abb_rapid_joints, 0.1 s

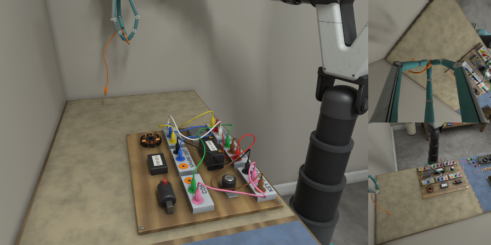R joints 108 88 -92 69 -96 108 73, 385 -677 295, -6 2 -100, 6 100 2, 7, tips 0 -10 199, 7 5 199, -9 4 199. Torso joints 461. Base. Camera 785 384 474, -48 -76 -44, -85 53 0
MoveAbsJ [107.8,88.1,-91.6,68.5,-95.9,108.2,72.9], vmax, fine, tool0;
g_MoveTo 6.5;
Set_thumb [0.0,-10.1,198.5];
Set_index [7.4,5.0,199.4];
Set_middle [-9.2,4.0,199.2];
Set_torso [461.1];
Set_base [0.0,0.0,0.0];

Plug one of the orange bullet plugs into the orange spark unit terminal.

MoveAbsJ [108.6,85.2,-89.1,75.3,-94.4,109.9,80.5], vmax, fine, tool0;
g_MoveTo 0.0;
Set_thumb [0.0,2.2,194.4];
Set_index [-7.8,-4.1,193.3];
Set_middle [8.0,-8.9,191.1];
